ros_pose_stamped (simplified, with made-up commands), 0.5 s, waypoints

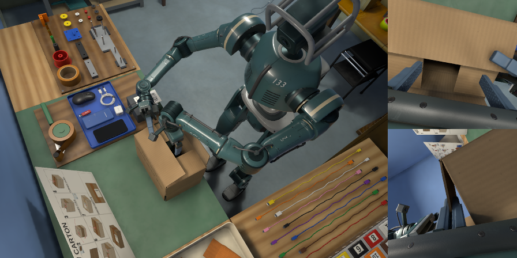R 527 -127 210, 34 94 -9, -26 0 -97, 3. L 489 -50 235, -1 -1 -100, -6 -100 1, 110. Base. Camera 794 374 1268, -35 -35 -87, -82 56 11
right_pose: {position: {x: 0.5269, y: -0.1273, z: 0.2105}, orientation: {x: -0.706, y: 0.215, z: -0.033, w: 0.674}}
right_gripper: {position: 0.0029}
left_pose: {position: {x: 0.4886, y: -0.0502, z: 0.2346}, orientation: {x: 1.000, y: -0.029, z: -0.004, w: 0.003}}
left_gripper: {position: 0.1100}
base: {forward: 0.0000, left: 0.0000, turn_left: 0.000}

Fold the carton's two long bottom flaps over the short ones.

right_pose: {position: {x: 0.5269, y: -0.1277, z: 0.2097}, orientation: {x: -0.707, y: 0.212, z: -0.034, w: 0.674}}
right_gripper: {position: 0.0000}
left_pose: {position: {x: 0.4365, y: -0.0573, z: 0.3089}, orientation: {x: 1.000, y: -0.029, z: -0.004, w: 0.002}}
base: {forward: -0.0001, left: 0.0000, turn_left: 0.000}
